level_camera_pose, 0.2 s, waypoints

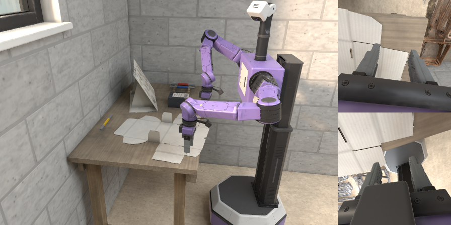R 232 723 1583, -1 100 0, 30 0 95, 55. L 97 722 1144, 0 100 1, -30 1 -95, 55. Base. Camera 801, 0 43 90, 100 0 0
R558681646499600500530500595055 L524680536500600501470501405055 B500500500

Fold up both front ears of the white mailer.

R560694648500600500530500596055 L525694533501600501470501405055
